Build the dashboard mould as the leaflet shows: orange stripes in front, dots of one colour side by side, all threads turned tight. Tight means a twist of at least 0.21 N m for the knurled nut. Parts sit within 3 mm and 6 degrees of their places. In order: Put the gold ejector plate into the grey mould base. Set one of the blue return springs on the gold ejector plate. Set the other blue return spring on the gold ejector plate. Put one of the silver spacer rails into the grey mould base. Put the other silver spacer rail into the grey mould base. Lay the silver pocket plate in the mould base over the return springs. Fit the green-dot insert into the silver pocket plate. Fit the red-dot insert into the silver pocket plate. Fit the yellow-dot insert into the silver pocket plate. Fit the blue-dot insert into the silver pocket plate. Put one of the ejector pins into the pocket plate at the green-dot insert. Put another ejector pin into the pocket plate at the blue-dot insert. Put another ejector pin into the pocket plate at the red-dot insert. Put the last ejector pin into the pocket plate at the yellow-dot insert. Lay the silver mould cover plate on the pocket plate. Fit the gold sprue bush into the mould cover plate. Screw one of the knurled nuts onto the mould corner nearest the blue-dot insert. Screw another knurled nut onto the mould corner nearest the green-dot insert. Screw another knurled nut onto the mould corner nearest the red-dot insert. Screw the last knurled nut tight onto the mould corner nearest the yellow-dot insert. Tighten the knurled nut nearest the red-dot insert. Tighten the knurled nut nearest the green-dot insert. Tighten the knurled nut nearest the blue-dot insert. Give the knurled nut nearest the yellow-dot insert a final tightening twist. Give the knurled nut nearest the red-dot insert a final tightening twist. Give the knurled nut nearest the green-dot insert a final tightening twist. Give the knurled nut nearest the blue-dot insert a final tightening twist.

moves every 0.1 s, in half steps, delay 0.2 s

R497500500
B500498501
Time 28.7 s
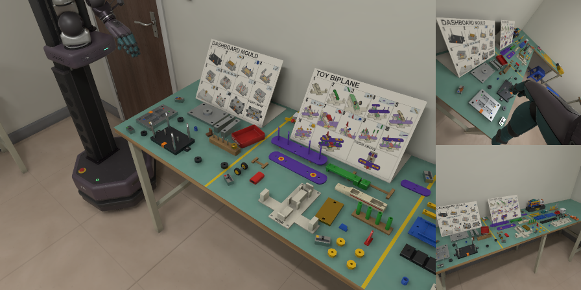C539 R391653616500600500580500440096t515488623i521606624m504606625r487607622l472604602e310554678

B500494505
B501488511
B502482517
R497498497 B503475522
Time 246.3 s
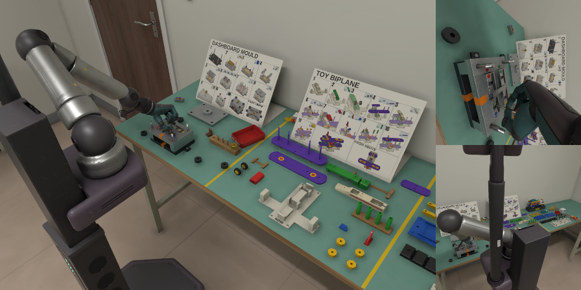C539 R440710544550582472533511594000t518536607i519552609m507544568r490542561l478540555e356597504

hold
hold
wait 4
R501500498t501503499i501496497e510494503
hold
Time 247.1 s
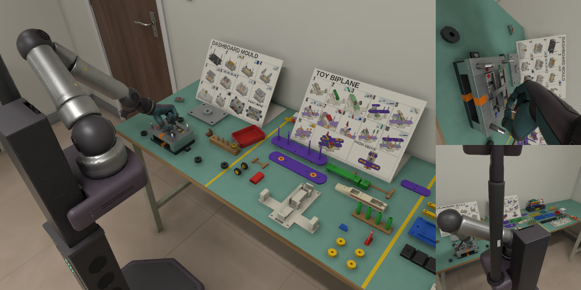C539 R440710544550582472533511594000t518536607i519552609m507544568r490542561l478540555e356597505

Re519486504
hold
Re529478504
Re541472505
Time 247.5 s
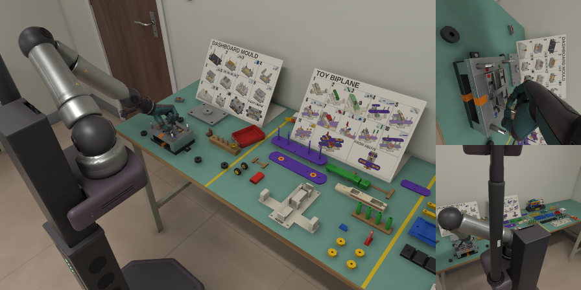C539 R440711544550582472533511594000t518536607i519552609m507544568r490542561l478540555e358596505

Re557462507
Re564462508
R500498497497498490500e522490504
R496498499494498478500e483514503
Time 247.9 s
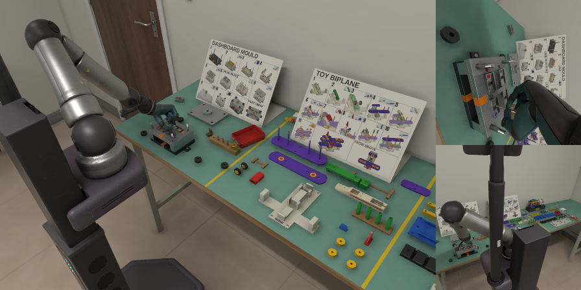C539 R440711544550582472533511594000t518536607i519552609m507544568r490542561l478540555e365591506

R493498500494498471500
R491498496497498468500
R492500494499500467500
R492500494502500467500
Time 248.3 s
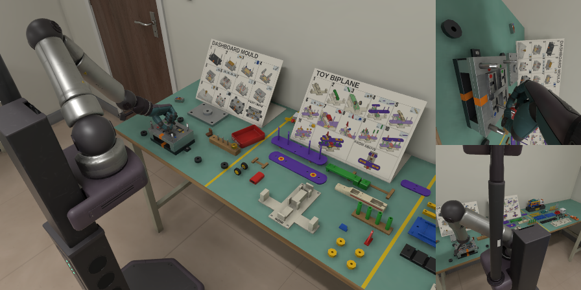C539 R440710545560575471533510594000t518536607i519552608m507544568r490542561l478540555e366591506

R490500497502500467500
R488500499502500467500
R488500499502500467500
R491502496502500467500
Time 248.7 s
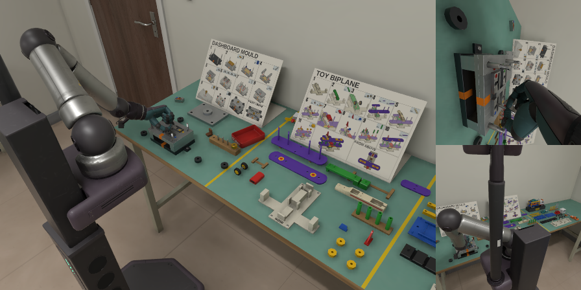C539 R438709544574561472535502594000t518536607i519552608m507544568r490542561l478540555e356599506

R491504496504500468500t500503498r500500499
R492504497503500470500t500504498e460560497
R494502498502500477500m500500499l500500499e470546497
Rr500500499
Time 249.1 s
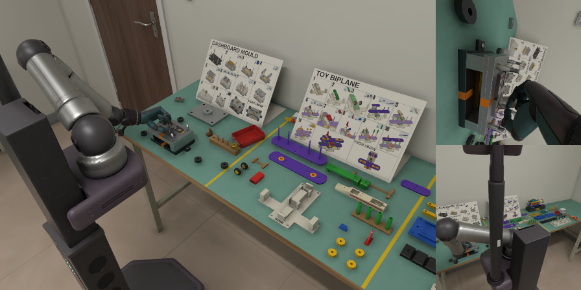C539 R437709544583548472534495594000t518536607i519552608m507544568r490542560l478540554e352605506

Rm500500498
R501500498t501503498i500497498m500500499
Rm500500501
Rr500500501l501500501
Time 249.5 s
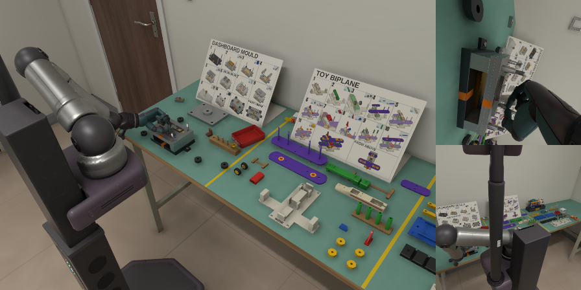C539 R437709544587541472534491594000t517536607i519552608m507544566r490542559l478540554e348611506

hold
hold
hold
hold
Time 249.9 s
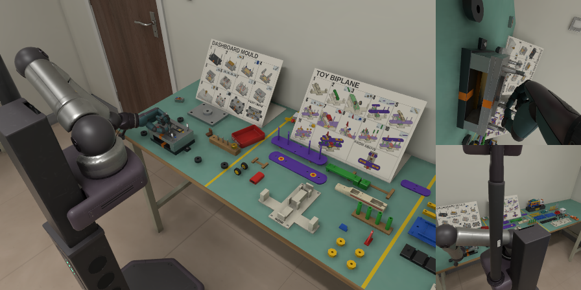C539 R437709544587541472534491594000t518536606i519552608m507544567r490542560l479540554e348611506

R501500498
hold
R503500500
hold
hold
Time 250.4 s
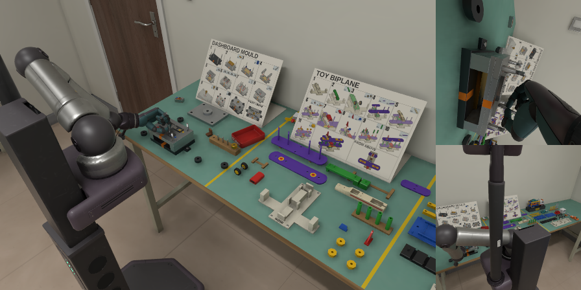C539 R437709544587541472534492594000t518536606i519552608m507544567r490542560l479540554e348611506

hold
R500498497
R500496497
R500494497
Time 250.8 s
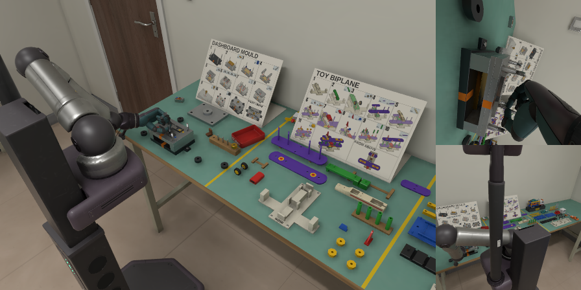C539 R437710544587541472534492594000t518536606i519552608m507544567r490542560l479540554e348611506

R501496498
hold
hold
hold
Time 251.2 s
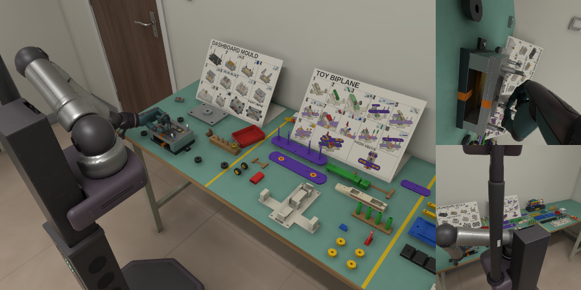C539 R437709544587541472534492594000t518536606i519552608m507544567r490542560l479540554e348611506

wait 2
R501470498
R503440500
R508416509e520426473
R519416521500500503500e529428477
R536436546500502503500e540450500
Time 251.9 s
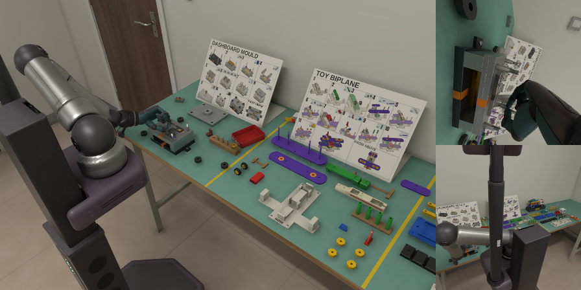C539 R437705545587541472534492594000t518536606i519552608m507544567r490542560l479540554e349607505

R552460568501504506500e551476525
R564480585501504506500e556500546
R567492592501504506500e560512554
R568498593501504506500e563518556
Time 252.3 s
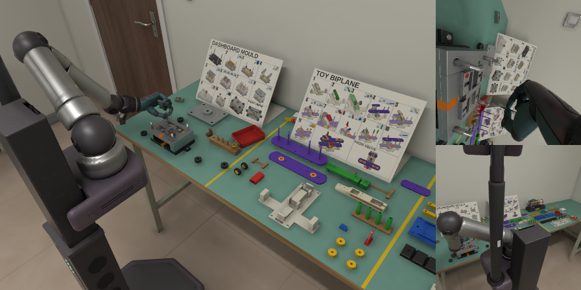C539 R441694551586543472535492593000t518536606i519552608m507544567r490542560l479540554e355598504

R567502592501504506500e567522554
R566504589502504507500e568524553
R566506586502502507500t500504498i501496498e570526549
R564514585501502508500r500500499e572534551
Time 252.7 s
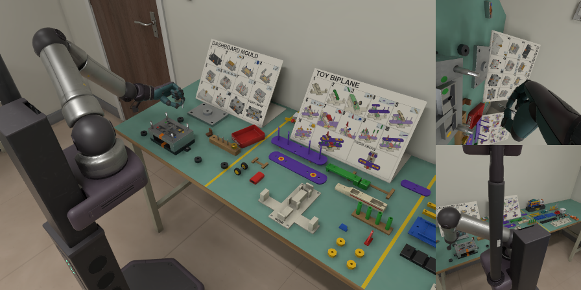C539 R453693567583546469538493592000t518536606i519552608m507544567r490542560l479540555e366600513

R563522586501502508500m500500499l500500499e576540549
R561534585502504507500e578554550
R559544578502504507500r500501499e576564549
R552562568m500500499l500501499e568578546
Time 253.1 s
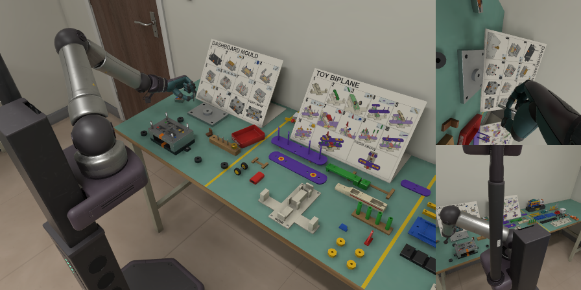C539 R463696582581549467540495591000t518536606i519552608m507544567r490542560l479540554e378605522

R543576556501502506500e560586540
R530586537
R517584520
R507560508
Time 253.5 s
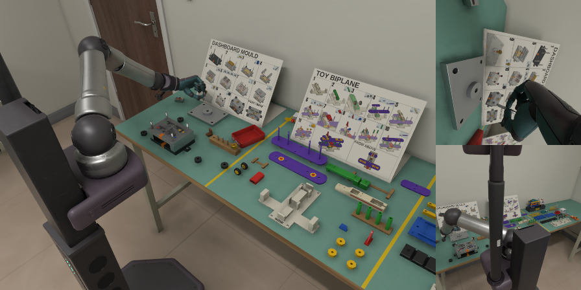C539 R473705594578552466543496590000t518536606i519552608m507544566r490542559l478541553e390617529

Rt499503499i500497498
Rm500500501r500499501l501499501
Rm500500502
hold
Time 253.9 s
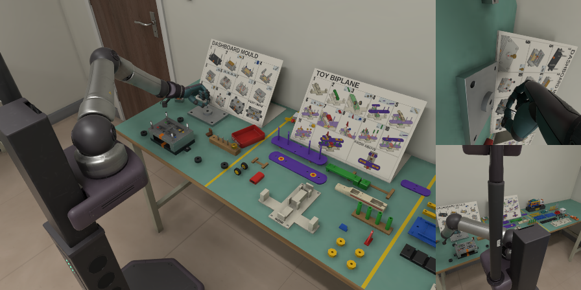C539 R475717597578553465543496590000t518536606i519552608m507544566r490542559l478541553e394627532

hold
hold
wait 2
R500496497
hold
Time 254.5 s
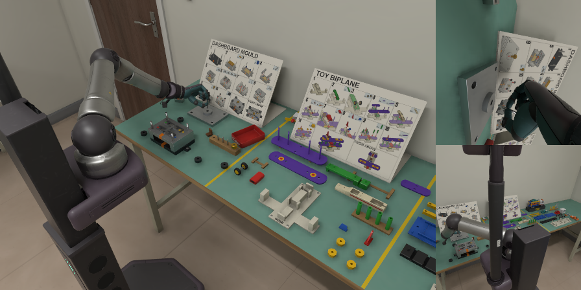C539 R475717597578553466543496590000t517536606i519552608m507544567r490541560l479540554e394627532

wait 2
R500508497
R501518498
R501524498
R501522498
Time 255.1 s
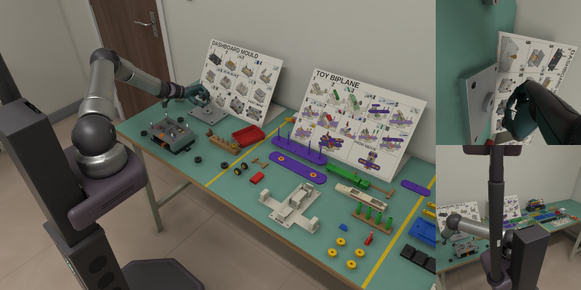C539 R475717597578553466543496590000t517536606i519552608m507544567r490541560l479540554e394627532

R500518497
R498516499
R497514500
R497514500
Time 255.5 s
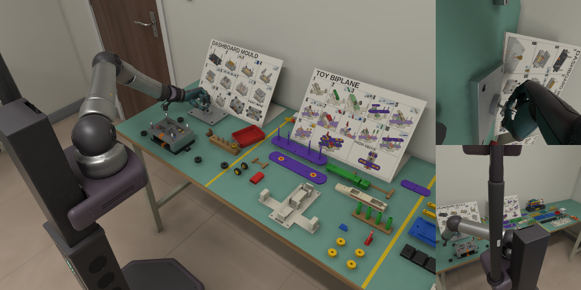C539 R475722598578553466543496590000t517536606i519552608m507544567r490541560l479540554e395630533

R497510498
hold
R500500497
hold
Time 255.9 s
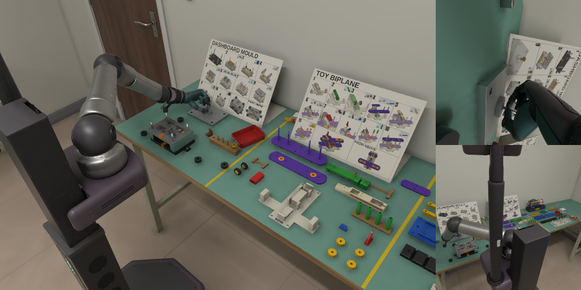C539 R474724598578553466543496590000t517536606i519552608m507544567r490541560l479540554e395633533

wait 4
R500500497t500502499l500500501
Rt500501500i500499500l500500501
Rt500499500i500501500l500500499
Rt500497500i500503500l500500499
Rt500494501i499506500
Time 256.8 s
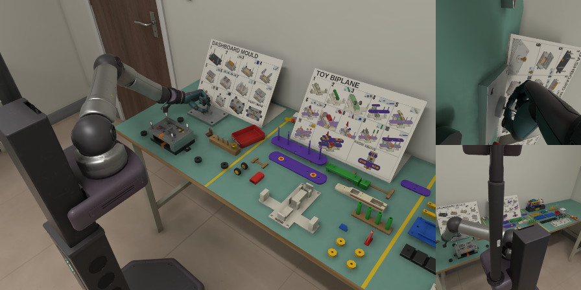C539 R474724598578553466543496590000t517536607i519552609m507544567r490541560l479540554e395633533

Rt500493501i498511499m500500502r500500502l500500502
Rt500496500m500499504r500500503
Rt500499499r499501503
Ri500502500m499500504r499500502l500500502
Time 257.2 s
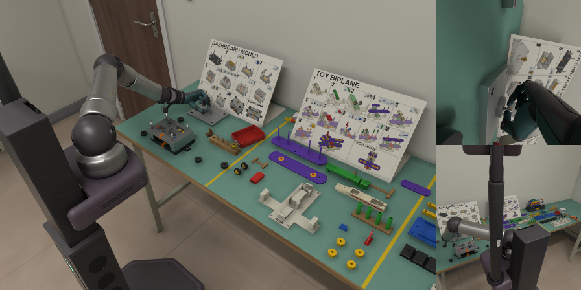C539 R474724598578553466543496590006t517531607i518559608m507544568r490541560l478540554e395633533

Rr500500502
Rl500500502
R500496497m500500501r500500502l500500502
R498492499r500499501
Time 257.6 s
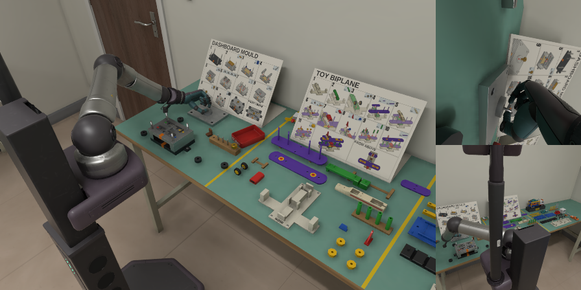C539 R474724598578553466543496590010t517530606i518565608m506543573r490542564l478540557e395633533

R489478502r500499501e490488497
R480460507t500494500i499506500r500499501l501499501e485478497
R477440508
R481432506
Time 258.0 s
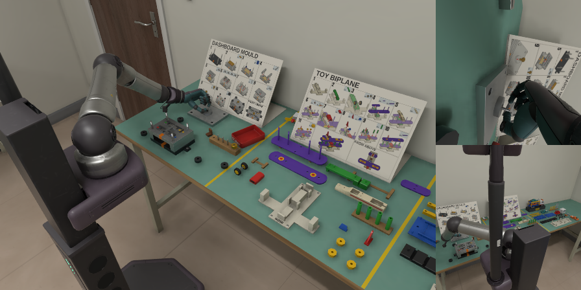C539 R473723598578553466543496590010t517530606i518565608m506543574r490541565l478540559e395632533

R490446500
R496470499
hold
hold
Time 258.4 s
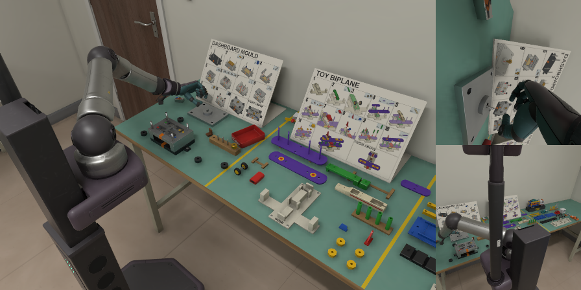C539 R470713600578553466543496590018t517524606i517571608m506543574r490540566l479539560e393625532

hold
R502498497508502513500t500505500i501495500
R505496494518502526500
R509496492523504537500t500501500i500499500
R512496491525504541500t500502499i500498499m500500499r500500498l500500499e531448488
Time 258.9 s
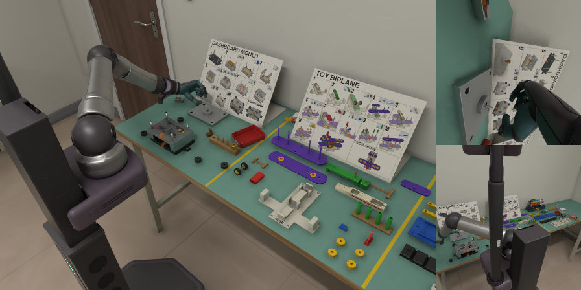C539 R470713600576556467543495590015t517526606i517568608m506543574r490540566l479539560e394622531

R510498493525504541500t500501500i500498500m500500501r499500500l501500500e537450487
R510498493525504541500t500499499i500497499m500501500r500500499l501500500e540454487
R509498492525504541500t500500501i500499500m500500501r500500501l500500501
R510498490525504541500t500501500i500498500m500500499r501500500l500500499
